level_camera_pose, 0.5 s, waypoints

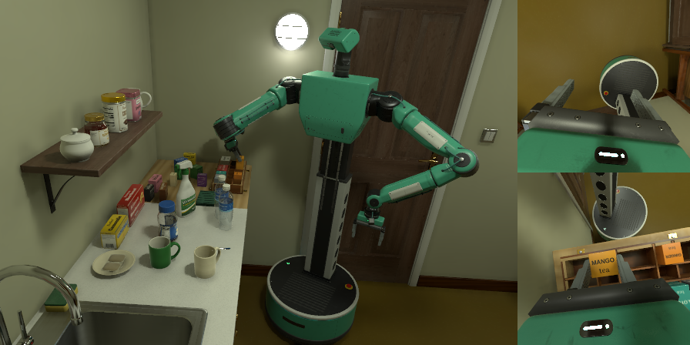R -65 789 1979, 50 87 -1, -2 0 -100, 47. L 553 922 1395, 0 100 0, -88 0 48, 110. Base. Camera 1804, 2 41 91, 100 -6 0
R484697745550587499498500400047 L638731599500600500412500548110 B500500500

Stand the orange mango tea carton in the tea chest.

R484701745549587499498500400039 L638730599500600500412500548110 B499499500
